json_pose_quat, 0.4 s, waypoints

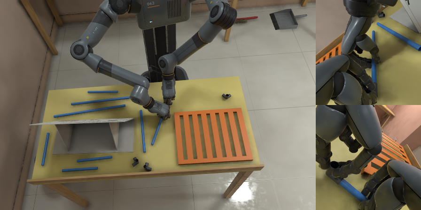R 522 -116 798, 0 2 -100, 46 89 2, 6, tips 16 31 124, 24 54 124, 6 53 124, -14 43 56. L 442 -78 817, -4 -2 -100, -99 12 3, 7, tips 17 -35 124, 24 -57 124, 6 -60 124, -14 -42 56. Base. Camera 1183 -210 2051, -50 6 -86, 21 97 -6
{"right": {"position": [0.522, -0.116, 0.798], "rotation": [0.000, -0.236, -0.972, -0.010], "gripper": 0.006, "thumb": [0.016, 0.031, 0.124], "index": [0.024, 0.054, 0.124], "middle": [0.006, 0.053, 0.124], "ring": [-0.014, 0.043, 0.056]}, "left": {"position": [0.442, -0.078, 0.817], "rotation": [0.019, 0.664, -0.747, -0.005], "gripper": 0.007, "thumb": [0.017, -0.035, 0.124], "index": [0.024, -0.057, 0.124], "middle": [0.006, -0.060, 0.124], "ring": [-0.014, -0.042, 0.056]}, "base": [0.000, 0.000, 0.000]}

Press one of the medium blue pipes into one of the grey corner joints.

{"right": {"position": [0.518, -0.115, 0.795], "rotation": [0.000, -0.236, -0.972, -0.008], "gripper": 0.000, "thumb": [0.021, 0.064, 0.110], "index": [0.023, 0.039, 0.117], "middle": [0.006, 0.039, 0.117], "ring": [-0.013, 0.042, 0.056]}, "left": {"position": [0.444, -0.078, 0.815], "rotation": [0.018, 0.666, -0.746, -0.005], "gripper": 0.000, "thumb": [0.021, -0.064, 0.111], "index": [0.023, -0.042, 0.118], "middle": [0.006, -0.049, 0.119], "ring": [-0.013, -0.042, 0.057]}}
